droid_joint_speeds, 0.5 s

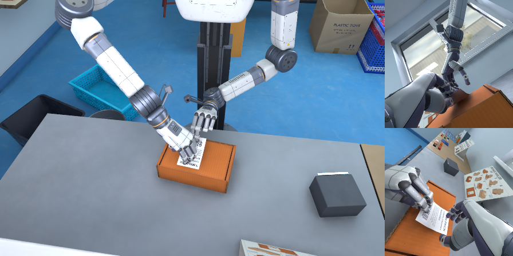R joints 86 27 -125 86 110 -19 -30, 540 -50 879, -1 -2 -100, 31 95 -2, 44, tips 15 18 124, 21 76 125, 4 78 125, -13 77 122, -27 78 109. L joints -1 12 -57 87 73 53 -64, 468 -15 869, 88 -12 -47, -46 6 -88, 0, tips 15 -42 123, 23 -52 125, 6 -52 125, -10 -43 56, -22 -42 51. Torso joints 800. Base. Camera 1093 75 1608, -67 -11 -74, -14 99 -1

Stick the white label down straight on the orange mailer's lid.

[-0.21, -0.11, 0.09, -0.22, -0.02, 0.00, -0.08, 0.56, 0.000, -0.004, 0.000, 0.000, 0.001, 0.000, 0.000, -0.005, 0.000, 0.000, 0.000, 0.000, 0.000, 0.000, 0.000, 0.01, 0.00, -0.01, -0.05, -0.02, 0.02, 0.05, 1.00, 0.000, 0.002, 0.000, 0.002, -0.003, 0.002, 0.000, 0.000, 0.000, 0.000, 0.000, 0.000, 0.000, 0.000, 0.000, 0.000, 0.000, 0.000, 0.000]
